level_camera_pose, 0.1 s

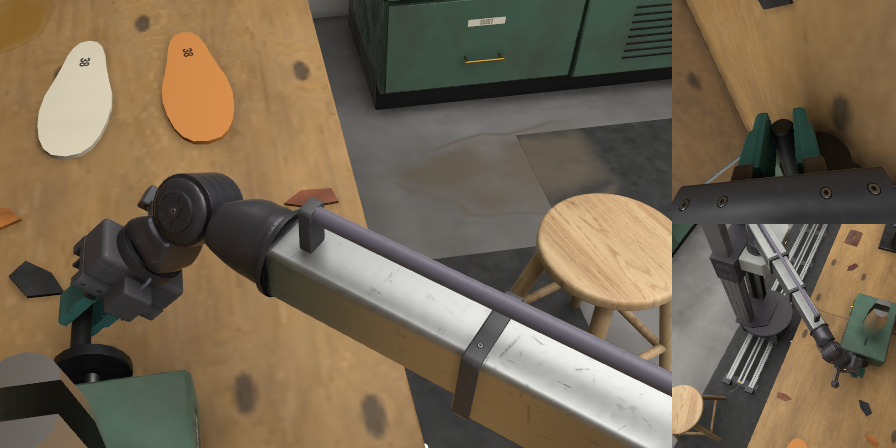R -262 668 522, -72 68 -12, 67 73 11, 20. Camera 1621, 0 72 69, 100 0 0
R435667380428568488567573511020

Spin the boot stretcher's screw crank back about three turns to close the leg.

R431667380428569488568573511018
